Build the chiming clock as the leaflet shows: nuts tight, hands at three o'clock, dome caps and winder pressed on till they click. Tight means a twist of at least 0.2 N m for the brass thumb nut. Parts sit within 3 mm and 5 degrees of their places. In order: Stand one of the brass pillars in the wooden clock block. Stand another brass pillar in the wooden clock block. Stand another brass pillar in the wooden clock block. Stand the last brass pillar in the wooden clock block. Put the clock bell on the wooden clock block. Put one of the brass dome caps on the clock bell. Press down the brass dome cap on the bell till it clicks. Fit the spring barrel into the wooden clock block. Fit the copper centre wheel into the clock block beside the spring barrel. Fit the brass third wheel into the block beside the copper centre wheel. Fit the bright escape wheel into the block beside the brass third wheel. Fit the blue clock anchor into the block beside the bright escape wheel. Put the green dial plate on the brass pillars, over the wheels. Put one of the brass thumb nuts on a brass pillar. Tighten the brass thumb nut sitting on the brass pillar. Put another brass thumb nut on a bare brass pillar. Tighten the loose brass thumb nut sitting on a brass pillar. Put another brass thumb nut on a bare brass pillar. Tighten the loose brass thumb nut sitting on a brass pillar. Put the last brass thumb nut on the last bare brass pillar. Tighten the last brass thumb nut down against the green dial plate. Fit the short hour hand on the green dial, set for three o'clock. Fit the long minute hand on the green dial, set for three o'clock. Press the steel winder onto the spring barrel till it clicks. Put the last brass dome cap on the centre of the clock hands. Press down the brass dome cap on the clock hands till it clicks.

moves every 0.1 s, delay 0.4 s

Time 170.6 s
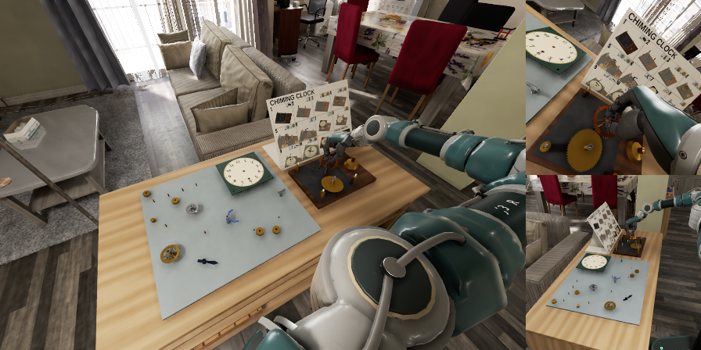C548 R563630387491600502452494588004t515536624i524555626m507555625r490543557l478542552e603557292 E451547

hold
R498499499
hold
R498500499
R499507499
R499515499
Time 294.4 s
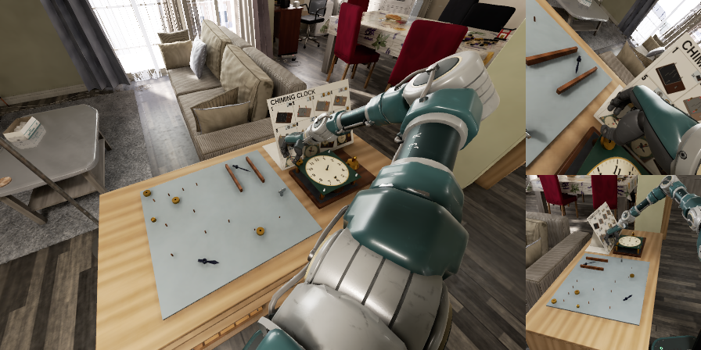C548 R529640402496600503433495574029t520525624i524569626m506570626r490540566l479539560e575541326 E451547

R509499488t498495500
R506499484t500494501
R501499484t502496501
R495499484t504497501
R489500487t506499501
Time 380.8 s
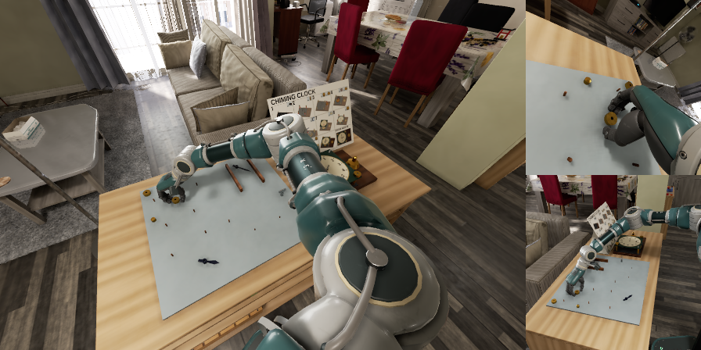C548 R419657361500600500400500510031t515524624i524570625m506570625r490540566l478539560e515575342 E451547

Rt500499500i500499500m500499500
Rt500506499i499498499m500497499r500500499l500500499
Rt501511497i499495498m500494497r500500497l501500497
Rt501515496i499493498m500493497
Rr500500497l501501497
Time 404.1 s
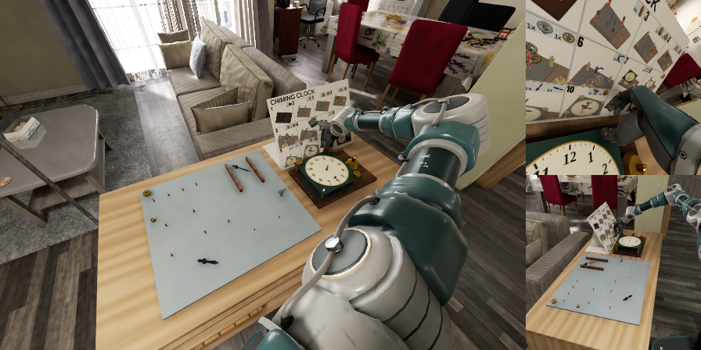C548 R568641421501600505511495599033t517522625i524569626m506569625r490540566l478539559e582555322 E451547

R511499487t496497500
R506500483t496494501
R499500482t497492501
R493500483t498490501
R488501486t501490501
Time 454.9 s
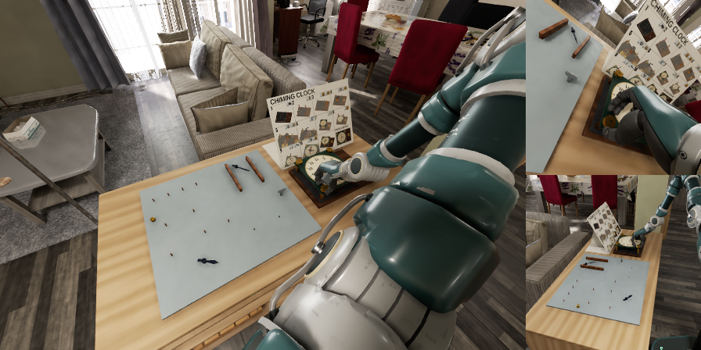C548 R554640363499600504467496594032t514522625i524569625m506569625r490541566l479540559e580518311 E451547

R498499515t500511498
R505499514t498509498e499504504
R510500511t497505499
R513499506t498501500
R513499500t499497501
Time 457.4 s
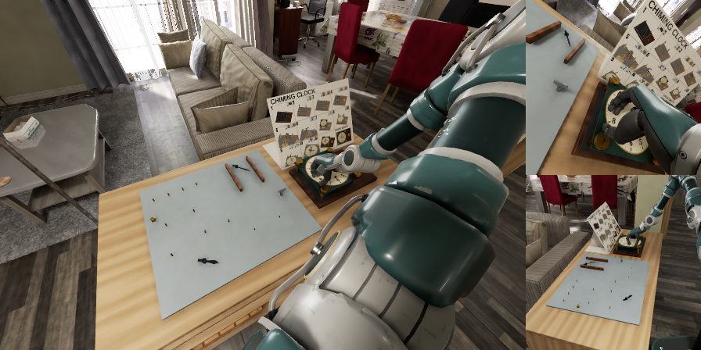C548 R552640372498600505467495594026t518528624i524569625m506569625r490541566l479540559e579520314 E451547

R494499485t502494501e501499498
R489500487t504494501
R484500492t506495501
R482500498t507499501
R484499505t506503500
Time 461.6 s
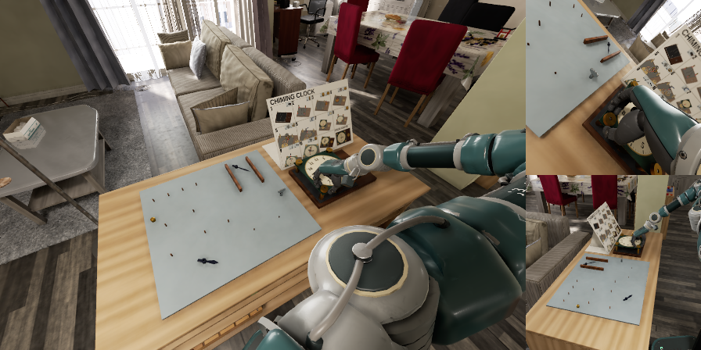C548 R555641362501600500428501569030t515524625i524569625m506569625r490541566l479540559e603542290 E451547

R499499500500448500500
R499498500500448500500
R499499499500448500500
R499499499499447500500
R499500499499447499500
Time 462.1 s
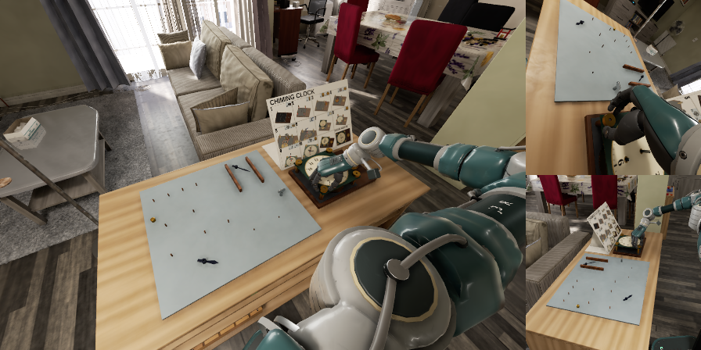C548 R554641362500600500400500504030t515524625i524569625m506569625r490541566l479540559e603559292 E451547

R500500499500448499500
R500500499500448499500
R500500499500459499500
R500500499499478499500
hold
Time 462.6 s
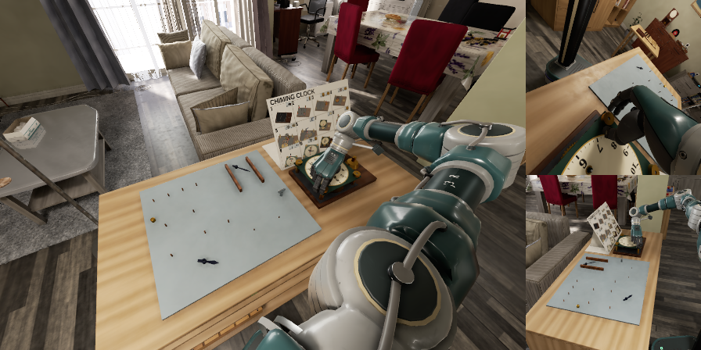C548 R554641362499600500436500423030t515524625i524569625m506569625r490541566l479540559e592561311 E451547

R501500498500499499500
hold
hold
R499499499
hold
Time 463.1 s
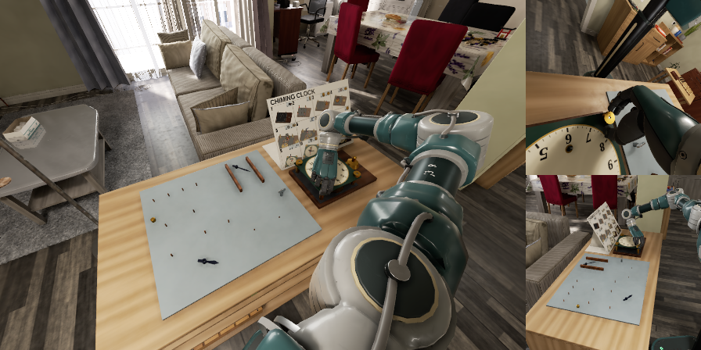C548 R555641362499600500478499402030t515524625i524569625m506569625r490541566l479540559e585560320 E451547

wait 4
R501499498
hold
hold
hold
R501501497
R502503497t500504499i500499500m500498500
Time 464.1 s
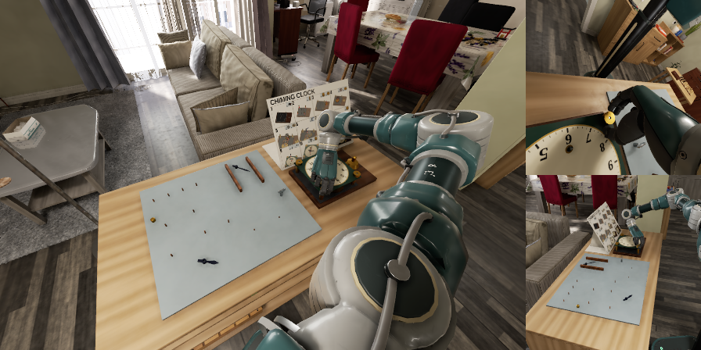C548 R555641362500600500478500402030t515524625i524569625m506569625r490541566l479540559e585560320 E451547

R502502497t500506499i500497500m500495500
Rt500505500
Ri500497500m500495500
Rt500498500i500497500m500501500
Ri500497501m500501500
R500500499500501500500i500497501
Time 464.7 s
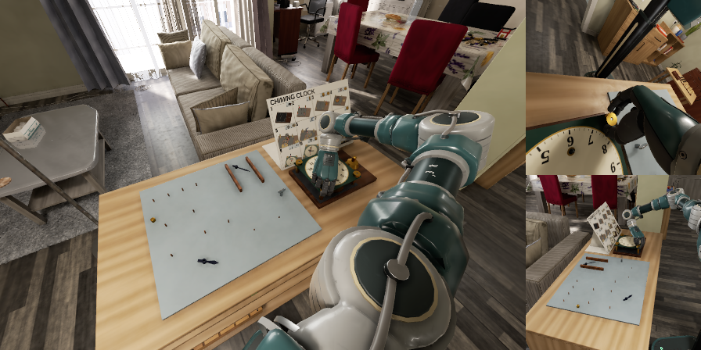C548 R555642361500600500478500402023t515528624i524567625m506566625r490541566l479540559e585560319 E451547

R500500499500508500500i500495500
R500499498500515500500i500493500
R500499498501519500500t501505499i499496499m500497499
R499499499501520500500t501515496i498493497m500493497r500500498l500500498
R499500499500520500500t502522494i498490496m499489496r500500497
R499499499500519500500t502516496i498492497m499492497r500500497l501500497
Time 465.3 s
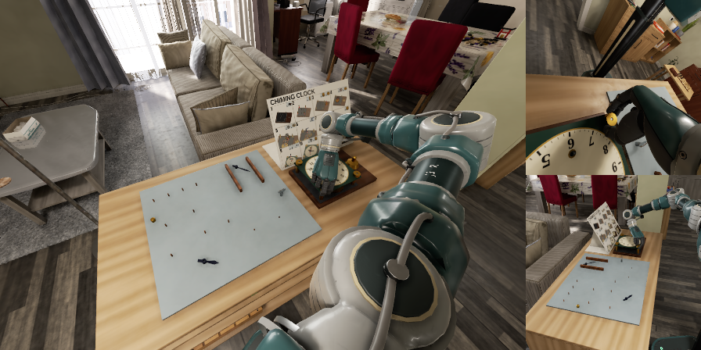C548 R555642361500600500471500404023t515526624i524562626m506566625r490541566l479540559e585560319 E451547

R499499499500519500500t503518495i498490497m499491497r500500497
R499499499501520500500t504520493i498489496m500490496r500500497l501500498
R499499499501520500500t505522492i498488495m500489495r500500497l500500498
R498499499500520500500i497488495r500500497l500500498e509502488
R498499499500520500500l500500498
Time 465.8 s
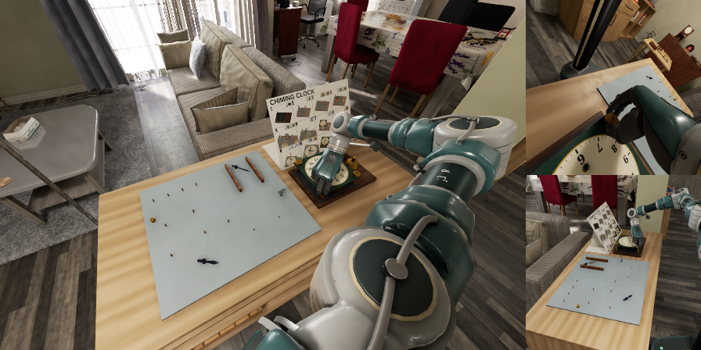C548 R555642361500600500443500418017t514530624i524560625m506564625r490541563l479540557e589559315 E451547

R498499499500520500500t506522492i497489496r500501497l500501498
R498499499501520500500
R498499500501520500500
R498499500500519500500m500489496r500501499l500501499
R498499500500518501500
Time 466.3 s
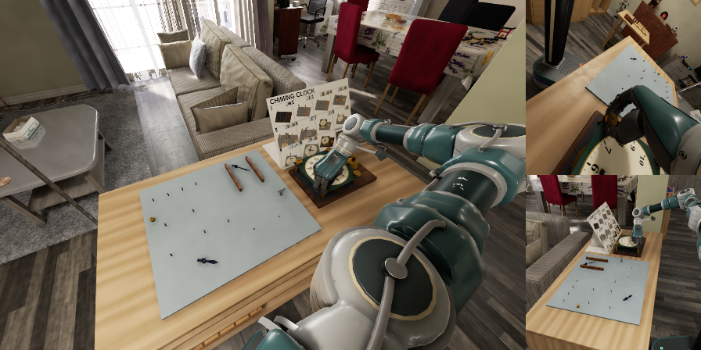C548 R555641361500600500417500445017t512530623i524559625m506564624r490540559l479540553e594559308 E451547

R498499500500513501500t509523492r500501499l500501499
R498499500501506500500
hold
hold
Rt509518495i498492497m499491497
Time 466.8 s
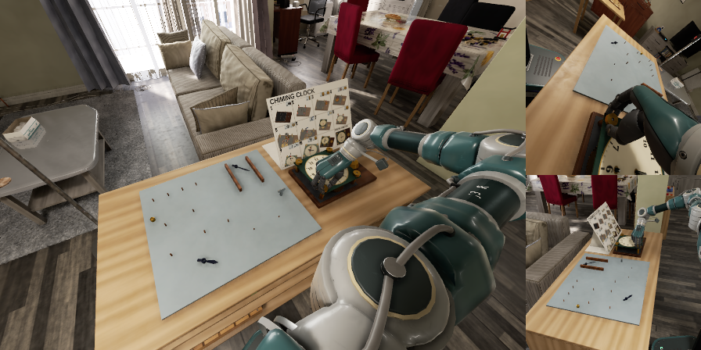C548 R555641361500600500403500475017t511530623i525559625m506564625r490542557l478542552e598558302 E451547

R498499501t503506499i499497499m500497499
Rt500499500i500501500m500501500
Rt500499500i500501500
Rt500499500i500502500m500502500
Rt500499500i499502500m500503500
R500500500t500497500i499503500m500504500
Rt500497499i500503499m500502500
Rt500498500i500502500
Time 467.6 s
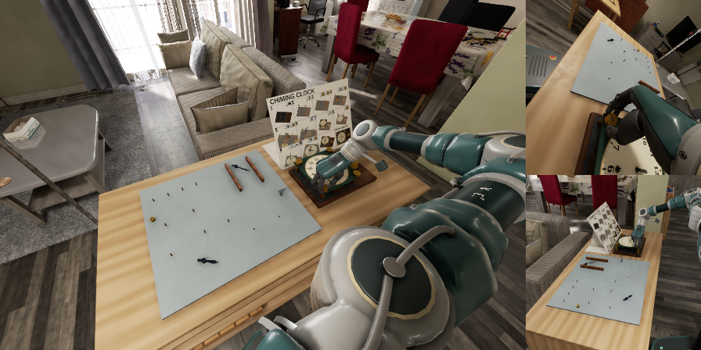C548 R555641361500600500403500477021t510527624i525561625m506565625r490542556l478542551e599558300 E451547

Rt502500500i500504500r500499502l500499502
Rt503500500r500499504
Rt503500501i499503500r500499503l501498505
Rt503500501r500499506l500499504
Rl500500503
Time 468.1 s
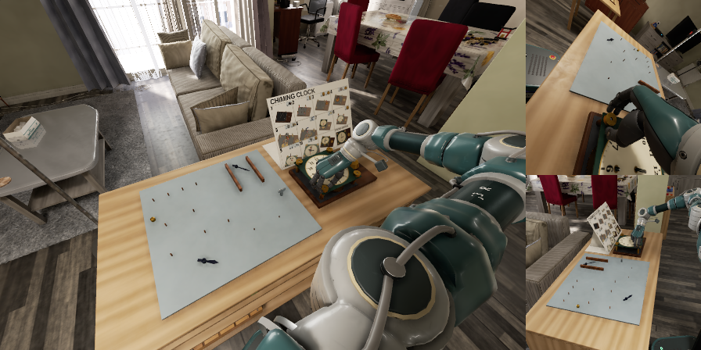C548 R555641361500600500403500477028t510524623i525565625m506569625r490542556l478542551e599558300 E451547

Rt501502500i500498500m500498500r500500505l501499504
Rt501505500i500496500m500496500l501499503
Rt500505500i500496500m500496500
Rt500505500i500496500m500496500
Rt500499500i500496500m500496500
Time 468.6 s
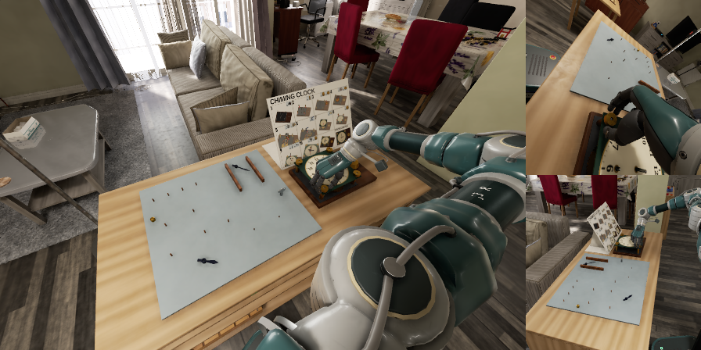C548 R555641361500600500403500477030t514524624i524569625m506569625r490540563l478540557e599558300 E451547

R499499499i500496500m500501500
Rt501507498i499498499m500498499
Rt502518495i499495498m500494497r500500497l500500498
Rt502525492i498492497m499490496
Rt501518495i499493498m500492497r500500497l501500497
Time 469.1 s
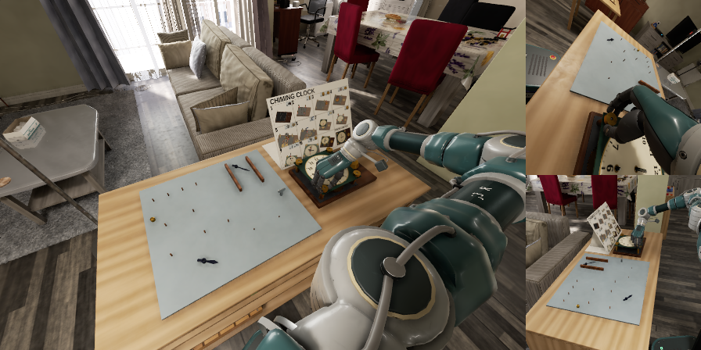C548 R555641361500600500403500477022t515527625i524563625m506564625r490541566l479539559e599558300 E451547

R499499499500501500500t501518495i499492498r500500497
R499499499500506500500m500492497l501501498
R499499498500512500500t502519494r500500497l500500498
R499499498500516500500i498492497m499491497l500500498
R498499499500517500500i498492497r499500497l500500498e506500489
R498499500500517500500t503517495i499494498m499491497l500501498
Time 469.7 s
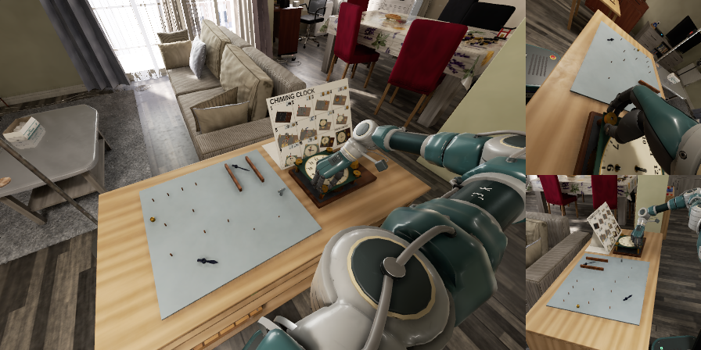C548 R555641361500600500403500477019t515530624i524563625m507564625r491541562l479539556e599558300 E451547

R499499500500517500500t504520494i499493498m500490496r500501498l500501498
R499499500500517500500t505522492i499492497m500489495r500501498
R499499500501516500500t506524491i498491497m499487494l500501499
R499499501501510500500t507524491i498492497r500501499l500501499
R499499501m499486494
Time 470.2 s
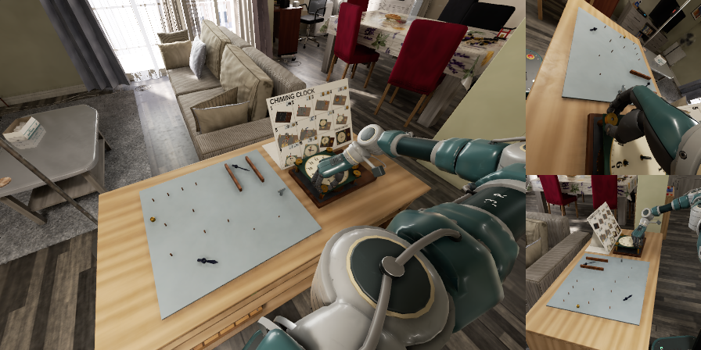C548 R555641361500600500400500503018t513530624i523562625m506564625r490540558l479540553e602557295 E451547

Rt509523492r500502499
R498499502500501499500
hold
R499499501
Rt507518494i499495498m499489495
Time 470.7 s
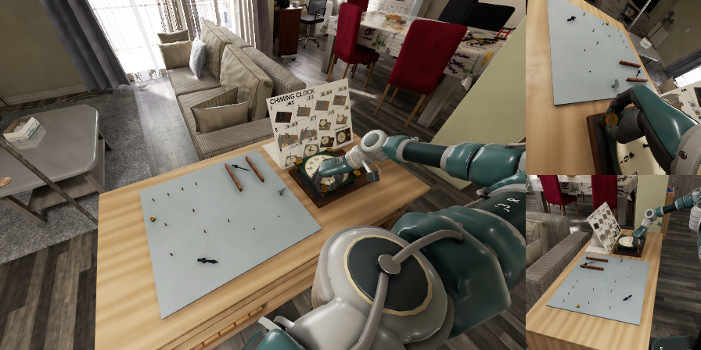C548 R555641361500600500403500523017t511531624i524560624m506565625r490542556l478541551e604555291 E451547

R499499502t502506499i500498500m499496499
Rt500499500i500501500m500501500
Rt500499500i500501500m500501500
Rt500499500i499502500m500502500
Rt500499500i499502500m500502500
Rt500497500i500503500m500503500
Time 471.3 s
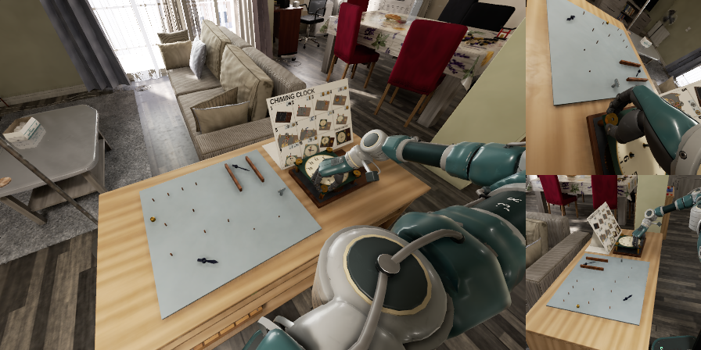C548 R555641361500600500403500523018t512530624i524561624m507565625r490543556l478541551e604555291 E451547

Rt500497499i500503499m500502500
hold
Rt501499500i500501500r500499502l500499502
Rt502499501i500501501r500498506l501498505
Ri500502501r500499504l500499504
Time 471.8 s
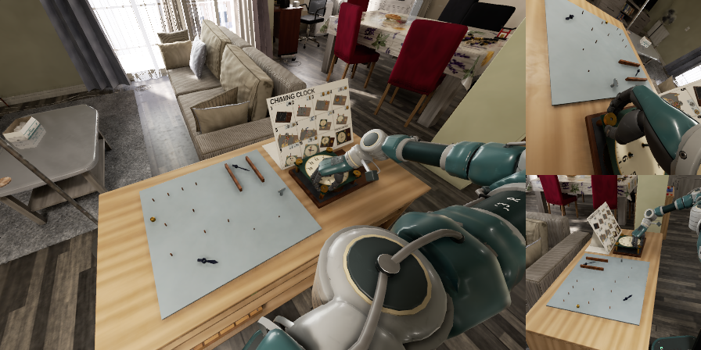C548 R555641361500600500403500524024t512527624i523565625m507568625r490543556l478541551e604555291 E451547

Rr500497504
R499498499t501500500i500502500r500498504l500500502
R498489498m499500500
R494481496500498500500
R484484491500492500500r500500502l500500502
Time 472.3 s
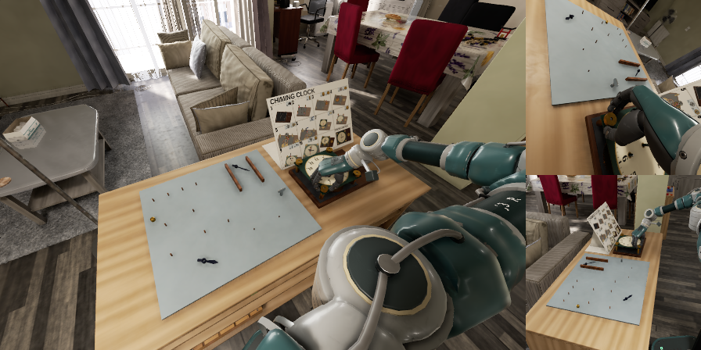C548 R555641361500600500403500524030t514524624i524568625m507569625r490541560l479540555e604555291 E451547

R473493485500486500500
R466500481500482500500r500501501
R463502479500481500500l501499501
R462502478500481500500
R462501478500481500500
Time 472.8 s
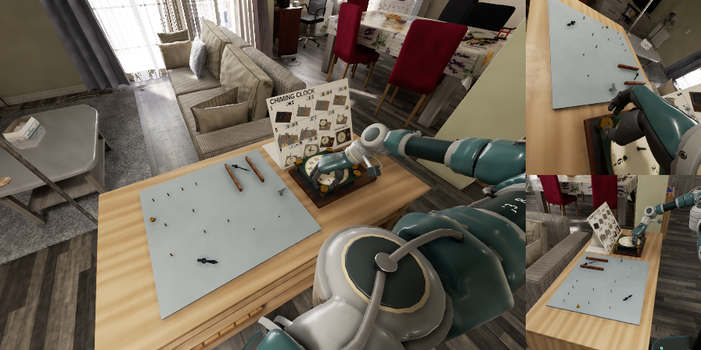C548 R552636360500600500402500519030t515524624i524570625m506569625r490539565l478540557e604553290 E451547

R462501478500481501500
R462501479499481501500
R462500479499481500500
R463500479500481500500
R463500478500481500500
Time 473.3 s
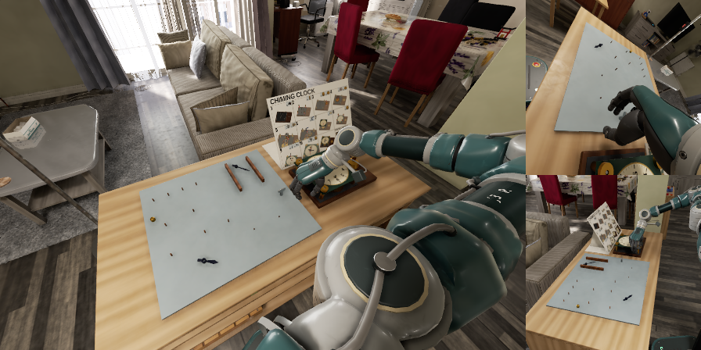C548 R534636350501600501401501487030t515524624i524570625m506569625r490540566l479539559e601554297 E451547

R463500477500481500500
R463500478500481500500
R463499478500481501500
R463499478500481501500
R462499478500481500500
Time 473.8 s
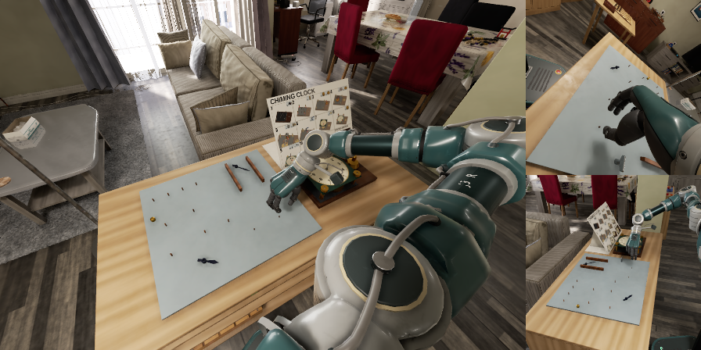C548 R515637339500600500411500454030t515524624i524570625m506569625r490540566l479539559e594556309 E451547

R463500478500481500500
R463500478500481500500
R464501478500481500500e460506527
R463501478500481500500e455504526
R463503478500481500500
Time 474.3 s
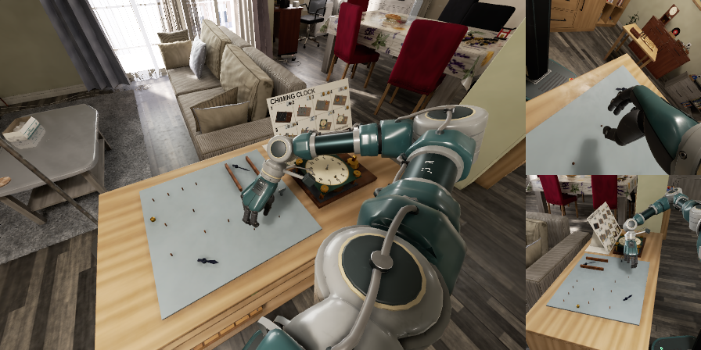C548 R496637328500600500431500427030t515524624i524570625m506569625r490540566l479539559e581559323 E451547

R463505478500481500500
R464507478500481501500
R464508478500481501500
R464509478500482500500
R467511480500483500500e448508506
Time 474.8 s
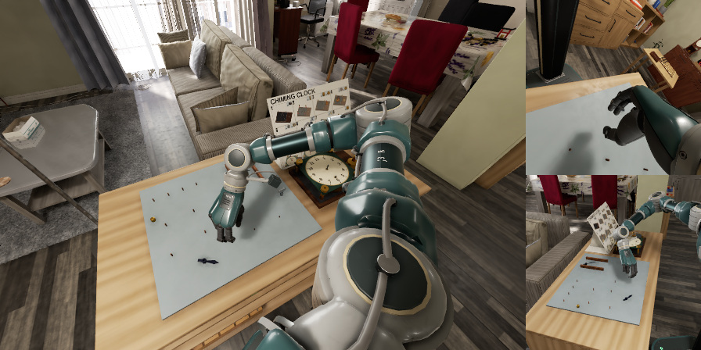C548 R477638317500600500460500408030t515524624i524570625m506569625r490540566l479539559e559562337 E451547

R477514485500488500500
R487515492500493501500
R496511496
hold
hold
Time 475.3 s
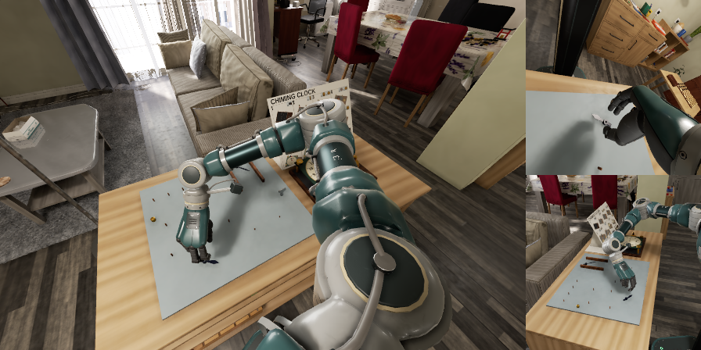C548 R459643307500600500491500400030t515524624i524570625m506569625r490540566l479539559e532567343 E451547

hold
R500500499
hold
hold
hold
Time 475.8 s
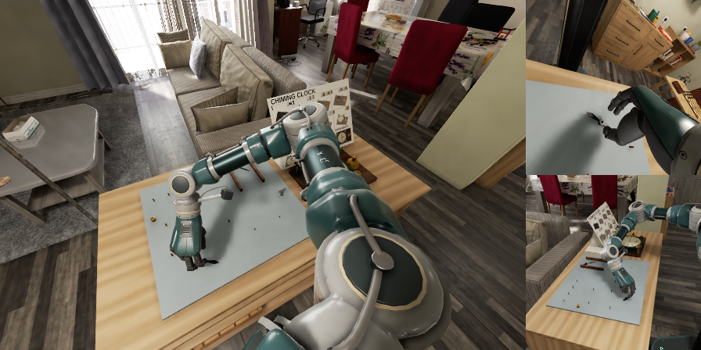C548 R456647305500600500498500400030t515524624i524570625m506569625r490540566l479539559e526570343 E451547

R500507499t500503500i500499500m500497500
R500514499500501500500t500505500i500496500m500495500
R499518499
R499517498501501500500i500496500
R500516498501501500500t500503499i499500500m500498499
R501513498t500501500i500499500m501500500
R501508499t500499500m500501500
R500503499500500500500
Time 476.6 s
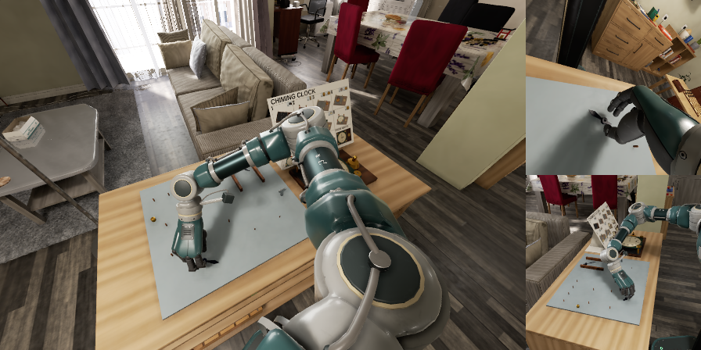C548 R456651305500600500497500400024t515527624i524567625m506566625r490540566l479539559e526572343 E451547

hold
R500500499
Rt500501500i500499500m500498500
Rt500504500i500496500m500495500
hold
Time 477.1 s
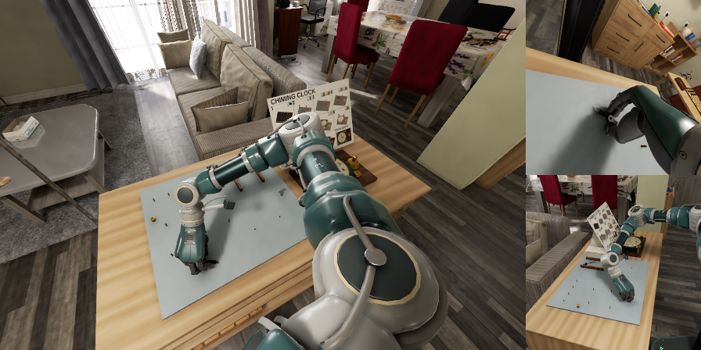C548 R456657305500600500496500400020t515529624i524565625m506565625r490540566l479539559e525575343 E451547

Ri500496500m500495500
Rt500504500i500496500m500495500
Ri500496500m500495500
Rt500504500i500496500m500495500
Rt500503500i500496500m500495500
Rt499500500m500500499
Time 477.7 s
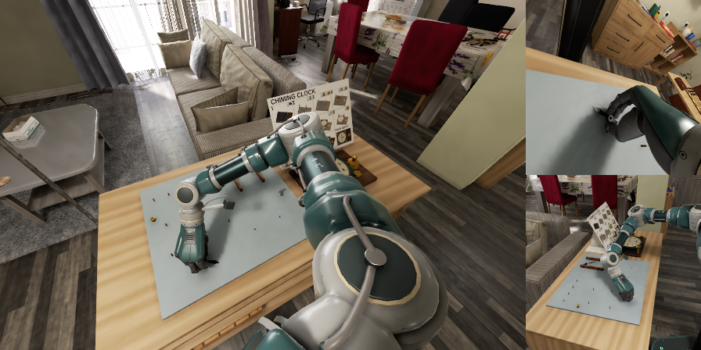C548 R456657305500600500496500400012t515532624i524560625m506559625r490540566l479539559e525575342 E451547

Rt500506498i499499499m500499498
Rt500509497i499499499m500498498r500500497l500500498
R500500499
Rt500507498i499497499m500497499r500500497l501500497
Rt500506499r500500497
